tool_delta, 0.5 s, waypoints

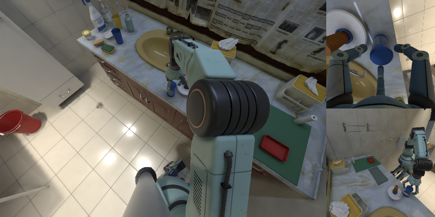R 57 562 395, -2 100 -1, -100 -2 -6, 70, tips 0 -43 147, 37 22 146, -37 22 147. Camera 671, 0 92 38, 100 0 0

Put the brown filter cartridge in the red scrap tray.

R497473461503471504484t500504500i496497500m503497500
